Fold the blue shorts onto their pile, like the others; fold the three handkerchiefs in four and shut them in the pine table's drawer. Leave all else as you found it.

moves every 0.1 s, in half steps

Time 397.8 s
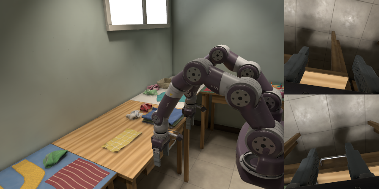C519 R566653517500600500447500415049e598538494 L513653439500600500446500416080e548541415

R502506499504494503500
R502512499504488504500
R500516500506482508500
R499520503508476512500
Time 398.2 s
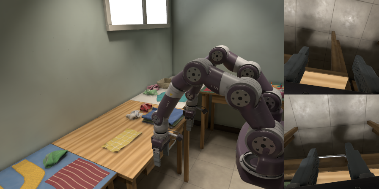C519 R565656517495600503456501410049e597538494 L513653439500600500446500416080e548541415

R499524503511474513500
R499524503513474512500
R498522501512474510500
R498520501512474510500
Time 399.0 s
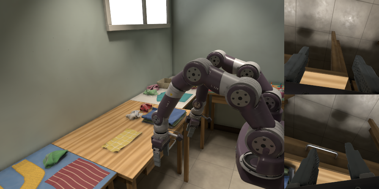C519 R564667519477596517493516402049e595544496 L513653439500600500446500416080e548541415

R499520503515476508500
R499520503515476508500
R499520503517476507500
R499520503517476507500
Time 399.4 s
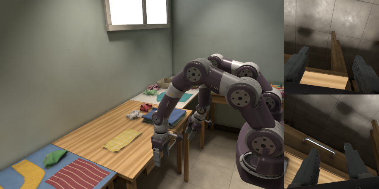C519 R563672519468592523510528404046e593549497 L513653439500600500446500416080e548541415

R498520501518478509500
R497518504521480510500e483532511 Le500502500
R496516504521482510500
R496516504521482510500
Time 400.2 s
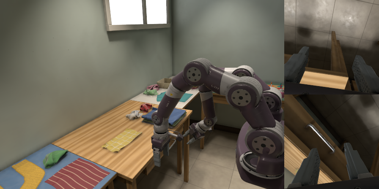C519 R561680522447576538530559425046e588566501 L513653439500600500446500416080e548541415

R495516507524484508500
R494514505524486508500
R492514506527486509500
R492514506527486509500
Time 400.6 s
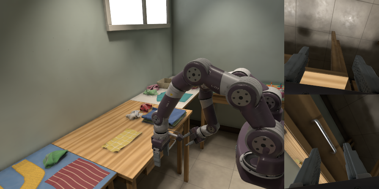C519 R559684523439565545534573441043e587576502 L513653439500600500446500416080e548541415

R492514506526486507500
R490514507526488507500
R492514506526488507500
R490514507526490507500
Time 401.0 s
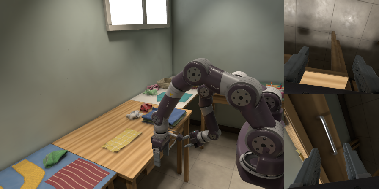C519 R557687525432554550535584458043e586588503 L513654439500600500446500416080e548541415

R488516508521492507500
R488516508516494505500
R485514510512494505500
R481516512510494506500
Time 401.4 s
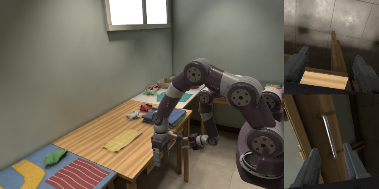C519 R553691527426543552533590472043e587597503 L513654439500600500446500416080e548541415

R478516513510494506500
R476514514507496505500
R475514513507496505500
R479512511506494504500
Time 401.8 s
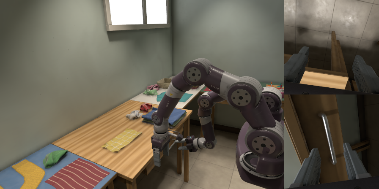C519 R548694530423537552530593478043e588604503 L513654439500600500446500416080e548541415

R484508508504496503500
R489504505502496504500
hold
R500498500
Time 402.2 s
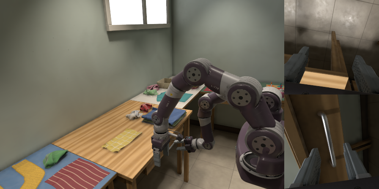C519 R545696532421534551529594481043e588607504 L513654439500600500446500416080e548541415

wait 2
R496500502502500499497
R490502507
R485504510500500500500
R481506512498500501497
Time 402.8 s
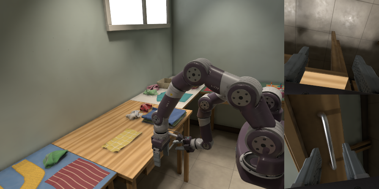C519 R544697533421534551529594482040e588608504 L513654439500600500446500416080e548541415

R479506513
R479504513
R483506511
R483504511500500500497
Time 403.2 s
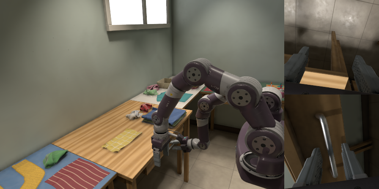C519 R539699536421534551529594481037e588610504 L513654439500600500446500416080e548541415

R487502506
R493502504
hold
hold
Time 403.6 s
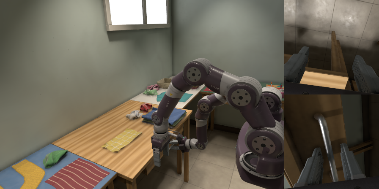C519 R537699538421534551529594481034e588611504 L513654439500600500446500416080e548541415

hold
R502498499502500499480
hold
R499498498
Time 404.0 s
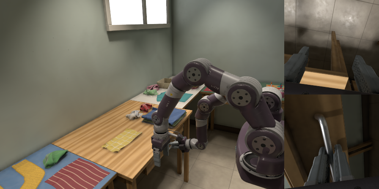C519 R537699538421534551529594482014e588611504 L513654439500600500446500416080e548541415

hold
R502498499500500500486
R502498499
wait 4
R504500498500500500500
hold
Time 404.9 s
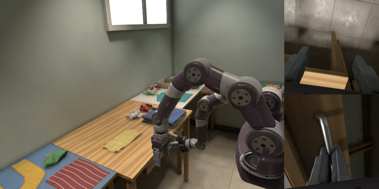C519 R536699538421534551529594482010e587611504 L513654439500600500446500416080e548541415

hold
R505500497
R509500496
R513500491
R519500488
R524500486
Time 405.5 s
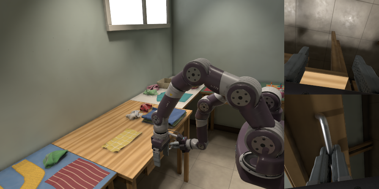C519 R538699537421534551529594482010e588610504 L513654439500600500446500416080e548541415

R526500485
R528500484
R529500481
R532500479
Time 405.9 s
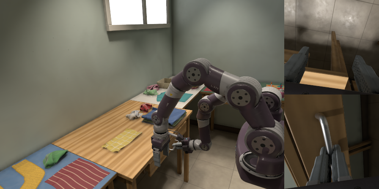C519 R542699534421534551528594482010e588610504 L513654439500600500446500416080e548541415

R534500479
R536500478
R539500476e504506503
R543500474e502506504
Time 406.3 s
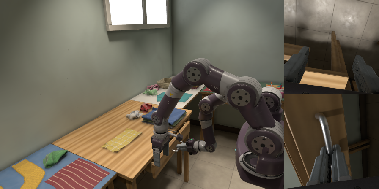C519 R549699530421534551528594482010e589611504 L513654439500600500446500416080e548541414

R543500474
R541500475
R538500477
R530500480
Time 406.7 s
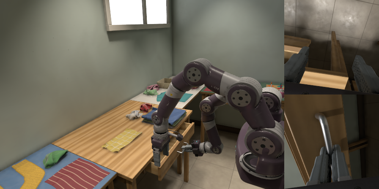C519 R557699525421534551528594482010e591612504 L513654439500600500446500416080e548541414

R524500486
hold
R509500496
hold
hold
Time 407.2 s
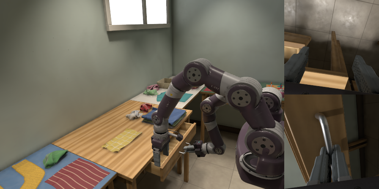C519 R559699523421534551528594482010e592613504 L513654439500600500446500416080e548541414

B496500500
B485500500
B470500500
B457500500
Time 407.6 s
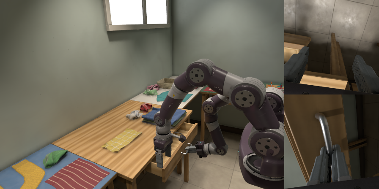C519 R561699522421534551528594482010e597613501 L516654437500600499446500416080e554541411

B448500500
B444499500
B446499500
B453500500
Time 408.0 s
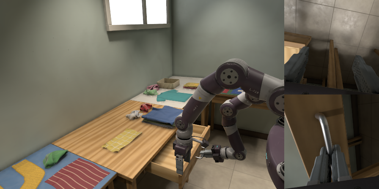C519 R585699507421534551528594482010e617613488 L539653423500600500446500416080e574541398

B464500500
B478500500
hold
hold
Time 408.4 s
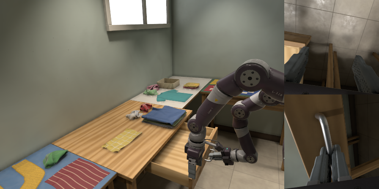C519 R594699501421534551528594482010e626613482 L548653417499600500446500416080e582541393

hold
hold
hold
hold
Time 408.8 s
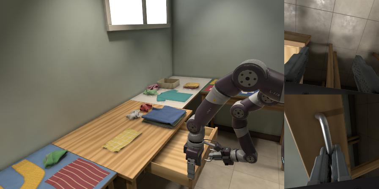C519 R594699501421534551529594482010e626613482 L547654417500600500446500416080e582541393

hold
R500498500500500500515
R502498499500502500527
R505498497
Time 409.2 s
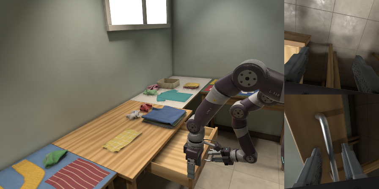C519 R594699501421534551528594481037e626613482 L547654417500600500446500416080e582541393

R512496492502502499500
R524492486
R532488479500502500503
R534484479500502500500
